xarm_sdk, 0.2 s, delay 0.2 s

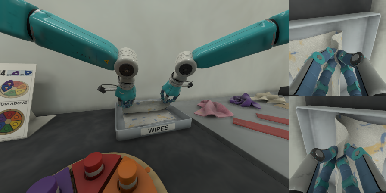R 641 -146 87, 58 13 -81, -71 57 -42, 0, tips 0 -6 124, 9 0 125, 0 6 128, -7 0 126. L 599 53 84, 56 12 -82, 42 81 41, 0, tips 0 5 124, 8 0 125, 0 -7 125, -8 0 126. Base. Camera 171 -6 240, 96 -6 -27, -7 -100 0
right.set_servo_cartesian([641.5, -145.7, 87.0, -152.7, 24.7, -116.7])
right.set_gripper_position(0)
right.move_thumb(0.0, -6.2, 124.1)
right.move_index(8.6, 0.0, 124.6)
right.move_middle(0.0, 5.6, 127.6)
right.move_ring(-7.1, 0.0, 125.9)
left.set_servo_cartesian([599.2, 53.4, 84.2, 153.4, 23.9, 141.3])
left.set_gripper_position(0)
left.move_thumb(0.0, 5.1, 124.0)
left.move_index(8.0, 0.0, 125.0)
left.move_middle(0.0, -6.7, 124.8)
left.move_ring(-8.0, 0.0, 126.0)
base.move(0.0, 0.0, 0.0)

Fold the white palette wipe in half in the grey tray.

right.set_servo_cartesian([615.9, -151.0, 58.1, -152.9, 24.5, -116.8])
right.move_thumb(0.0, 12.9, 111.9)
right.move_index(-17.8, 0.0, 105.2)
right.move_middle(0.0, -28.8, 104.5)
right.move_ring(22.9, 0.0, 104.0)
left.set_servo_cartesian([573.5, 48.5, 55.5, 152.7, 23.9, 141.0])
left.move_thumb(0.0, -14.6, 110.8)
left.move_index(-19.0, 0.0, 104.6)
left.move_middle(0.0, 23.1, 104.0)
left.move_ring(21.7, 0.0, 103.2)
